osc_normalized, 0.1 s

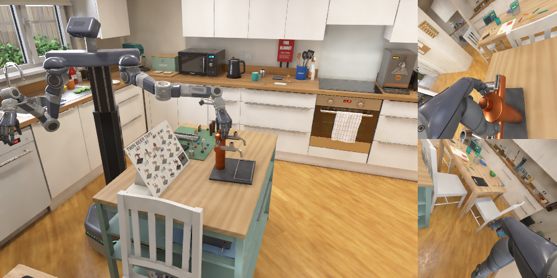R 330 -403 256, 0 0 -100, 100 0 0, 96, tips 15 -12 123, 21 106 124, 4 106 125, -13 107 122, -28 104 102. L 465 690 232, 0 -1 -100, -99 -16 1, 74, tips 15 -2 124, 24 -91 125, 7 -91 125, -10 -41 65, -22 -40 58. Base. Camera 1889 331 877, -89 18 -42, 20 98 0

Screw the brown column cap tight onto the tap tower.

[0.002, -0.003, -0.002, 0.000, 0.000, 0.000, -1.00, 0.000, 0.000, 0.000, 0.000, 0.000, 0.000, 0.000, 0.000, 0.000, 0.000, 0.000, 0.000, 0.000, 0.000, 0.000, 0.001, -0.002, 0.000, -0.001, 0.005, 0.297, -0.54, 0.000, 0.000, 0.000, 0.000, 0.000, 0.000, 0.000, 0.000, 0.000, 0.000, 0.000, 0.000, 0.000, 0.000, 0.000, 0.000, 0.000, 0.000]
